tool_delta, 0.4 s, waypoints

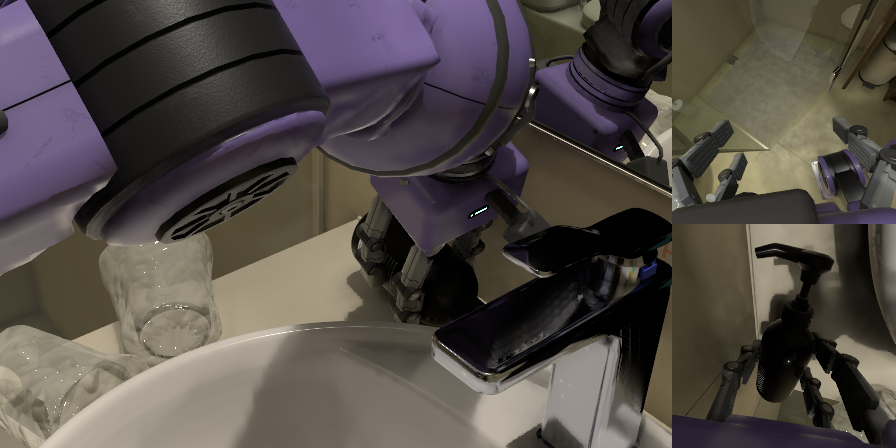R 80 505 696, -3 93 37, -86 16 -49, 61. L -748 696 335, 8 75 66, 99 2 -15, 128. Camera 1365, 0 55 84, 100 0 0

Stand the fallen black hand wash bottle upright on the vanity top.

R484504470504508488491 L500500500
